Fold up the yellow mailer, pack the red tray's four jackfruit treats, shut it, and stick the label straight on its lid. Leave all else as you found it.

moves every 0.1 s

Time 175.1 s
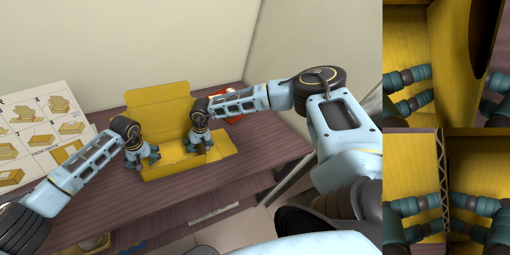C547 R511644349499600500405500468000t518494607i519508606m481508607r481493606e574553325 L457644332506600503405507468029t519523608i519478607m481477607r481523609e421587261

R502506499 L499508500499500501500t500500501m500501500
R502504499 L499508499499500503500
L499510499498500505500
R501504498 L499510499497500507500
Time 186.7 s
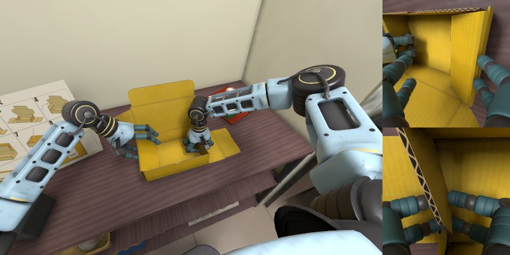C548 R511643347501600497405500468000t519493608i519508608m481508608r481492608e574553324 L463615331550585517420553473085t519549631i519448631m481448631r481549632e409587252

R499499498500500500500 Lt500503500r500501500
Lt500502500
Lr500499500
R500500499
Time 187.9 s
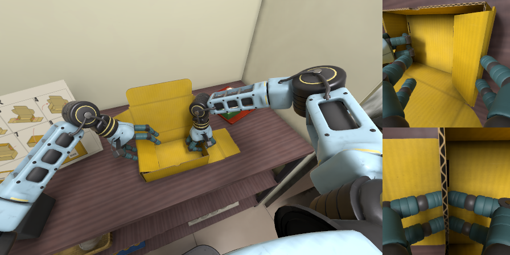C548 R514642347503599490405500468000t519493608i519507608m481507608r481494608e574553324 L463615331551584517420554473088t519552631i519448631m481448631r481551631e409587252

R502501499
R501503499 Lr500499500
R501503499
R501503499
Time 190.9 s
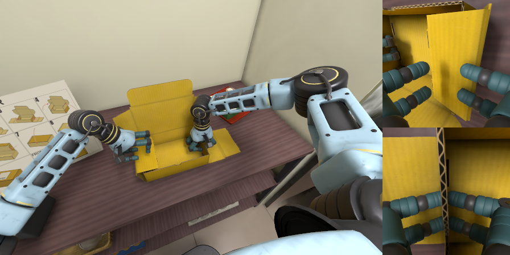C548 R514642348502600494405500468000t519494607i519507607m481507608r481494608e575553324 L460623331547587516418550473035t518524609i519473612m481473612r481523609e409589251

L501506500t501516506r500513505
Rt500505497m500492494 Lt501515506
L500506500r500511504
L499499500t500515505r500511504
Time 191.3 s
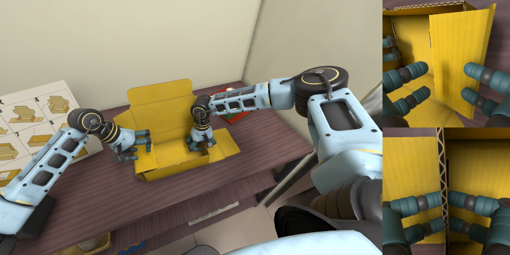C547 R514642349502600494405500468000t519493608i519507608m481507608r481494608e575553324 L460622331547587515417549473039t518527612i519472612m481472613r481527612e409588252

L495492499501499496500
L487490496503499493500
L478491493504499489500
L472495490505500486500t500505499r500499498
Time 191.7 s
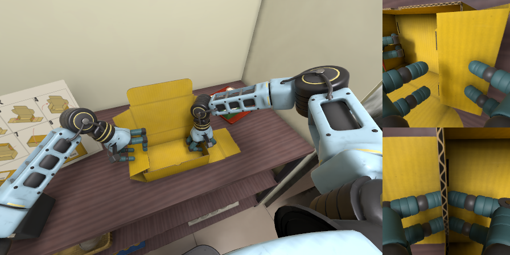C548 R514642348502600494405500468000t519493608i519507608m481507608r481494608e576553323 L458620330550585516419553473045t518534616i519472612m481472613r481532615e407589249

R500500499 L469501489505500486500t500497497r500497497
L471509490505500486500t500495496r500496497
L477513492504500488500
L486511494t500498498
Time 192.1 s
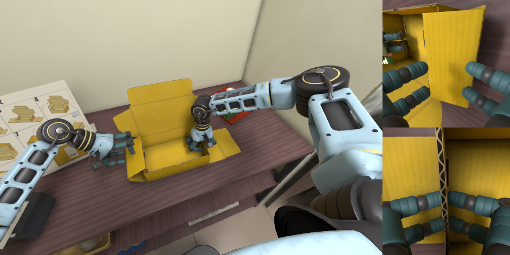C548 R514642348502600494405500468000t519493608i519507608m481507608r481494608e576553324 L450621327562576521428565476042t519530614i519472612m481472613r481529613e403592240

hold
L498502498
hold
hold
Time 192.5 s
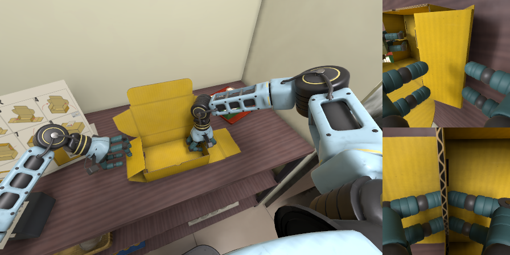C548 R514642348502600494405500468000t519493608i519507608m481507608r481494608e576553323 L447623326566572522432569477040t518528612i519472612m481472613r481528613e403593239

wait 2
R500502499 L495506498502500495500
L491513497503500491500
L492522497504500487500
R500502499 L499524499504500488500
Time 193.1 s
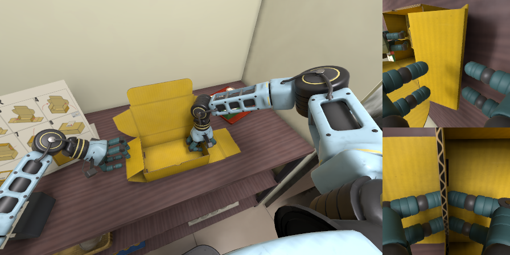C548 R514642348502600494405500468000t519493608i519507608m481507608r481494608e576553324 L445626326571567523437575479040t518528612i519472612m481472613r481528613e403595237

L511518502
L521507506501500500500
L527497508498499508500
L529491509496499514500
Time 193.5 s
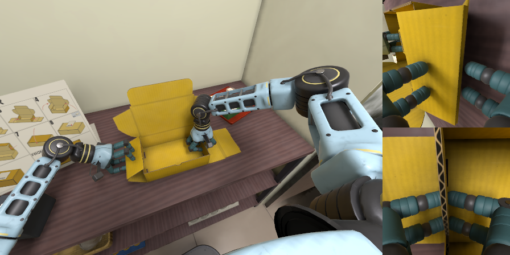C548 R514642348502600494405500468000t519493608i519507608m481507608r481494608e576553324 L450630328574563524440577480040t518528612i519472612m481472613r481528613e406597238

L527492508494500518500
L524496507493500520500
L520500506493500521500
L515504505493500521500
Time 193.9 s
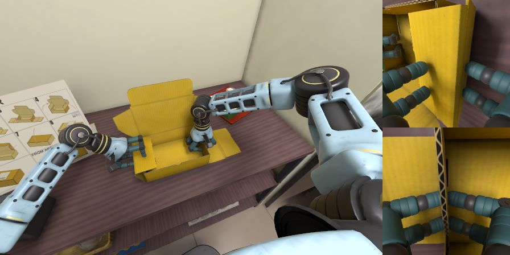C548 R514642348502600494405500468000t519493608i519507608m481507608r481494608e576553324 L457629330561576520428564475040t518528612i519472612m481472613r481528612e408593245

L511510503494500521500
L508515502494500519500
L506520501495500517500
L503521500496500513500
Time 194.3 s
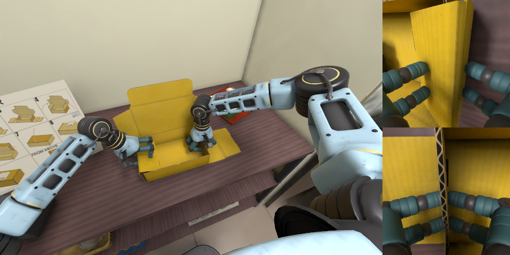C548 R514642348502600494405500468000t519493608i519507608m481507608r481494608e576553324 L460633331541590513414543471040t518528612i519472612m481472613r481528612e411590252

L501517500497500509500
L500510499
hold
hold
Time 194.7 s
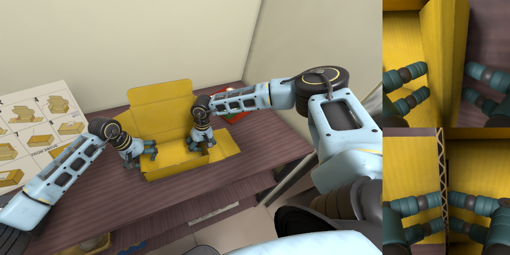C548 R514642348502600494405500468000t519493608i519507608m481507608r481494608e576553324 L460637331534593511411536470040t518528612i519472612m481472613r481528612e413589254

hold
L499501499500500502500t500497497r500497497
L498502499499500504500
L497503498498500506500
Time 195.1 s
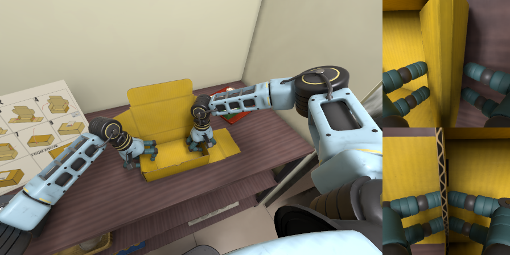C548 R514642348502600494405500468000t519493608i519507608m481507608r481494608e576553324 L460637331532594511411534470038t518526610i519472612m481472613r481526611e414589254

L497503498498500508500t500496499r500497499
L497503498497500509500t500496499r500496499
L496503498497500510500t500495499r500496499
L496504498497500510500t500495500r500495500
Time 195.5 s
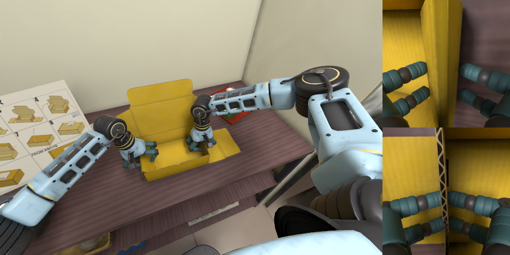C548 R514642348502600494405500468000t519493608i519507608m481507608r481494608e576553324 L459639331524597508408525469034t518522609i519472612m481472613r481523609e415588256

L496504498497500510500t500495500r500495500
L496504498497500510500t500495500r500495500
L497503498497500509500t500495500r500495500
L496503498497500509500t500495500r500495500
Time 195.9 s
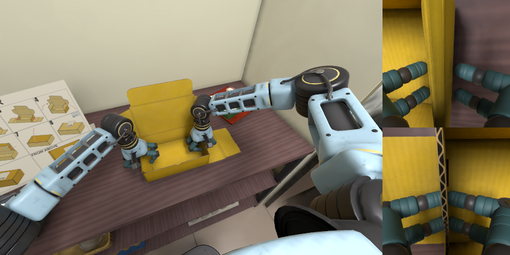C548 R514642348502600494405500468000t519493608i519507608m481507608r481494608e576553324 L458640330515599505406515468029t518517609i519472612m481472613r481518609e417586259

L497503498497500509500t500495500r500495500
L497503498497500509500t500495500r500495500
L497503498498500508500t500495500r500495500
Lt500495500r500495500
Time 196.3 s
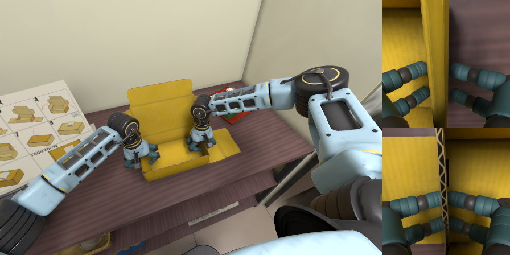C548 R514642348502600494405500468000t519493608i519507608m481507608r481494608e575553324 L456641330504600501405504468022t518510609i519472612m481472613r481512609e419585261

L499502499t500495500r500495500
Lt500496500r500495500
Lt500501500r500495500
Lt500498498i500506498m500506498r500497497
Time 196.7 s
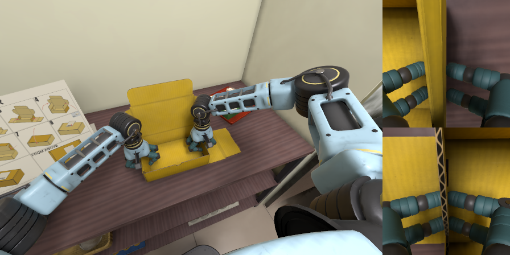C548 R514642348502600494405500468000t519493608i519507608m481507608r481494608e576553324 L456641330502600501405502468018t518506609i519472612m481472613r481507609e420584261

Lt501496496i500511495m500511495r500494494
Lt501493495i500515493m500515493r500492492
Li500511495m500511495
L501500499500500500500t500492497i500509494m500508494r500490495
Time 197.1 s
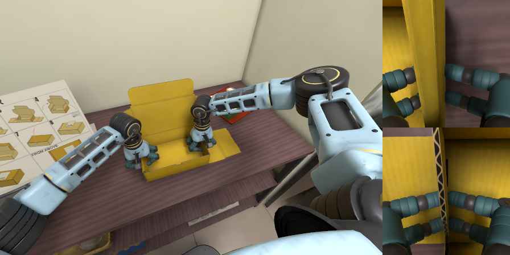C548 R514642348502600494405500468000t519493608i519507608m481507608r481494608e576553324 L456642329502600500405502468008t519503606i519479610m481480610r481504606e420585261

Li500507495m500506495
Lt500494498r500492497
Lm500507495
Rt500508494i500489491m500490492r500511491 L502499500500500501500t500495497i500511492m500511493r500492495
